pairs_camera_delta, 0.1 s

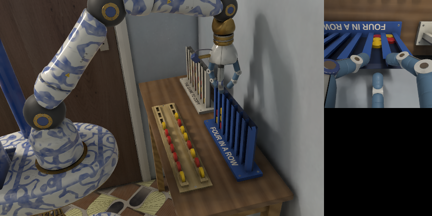R 199 -73 938, 10 83 55, 31 -55 78, 30, tips 0 -23 146, 20 11 146, -20 11 146. Base. Camera 1425, -9 -83 -54

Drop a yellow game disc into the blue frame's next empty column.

position x=-14 y=-9 z=-1 grip=+1 thumb thumb_x=+0 thumb_y=+0 thumb_z=+0 index index_x=+1 index_y=+0 index_z=+0 middle middle_x=-1 middle_y=+1 middle_z=+0 | base forward=+0 left=+0 turn_left=+0.0
